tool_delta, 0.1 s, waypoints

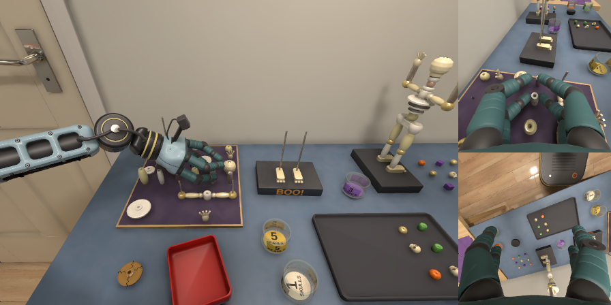R 375 103 127, 0 100 0, -94 0 34, 112, tips 19 -66 131, 19 66 131, -19 66 131, -19 -66 131. L -35 343 395, 84 51 15, 18 0 -98, 7, tips 19 12 131, 19 -11 131, -19 -13 132, -19 14 132. Base. Head 20 37. Camera 402, 0 61 80, 100 0 0

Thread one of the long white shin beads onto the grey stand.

R501500500i500500500m500500500r500500500 L512499493500500499499t500500500i500500500m500503499r500497499 B500500500 E495501
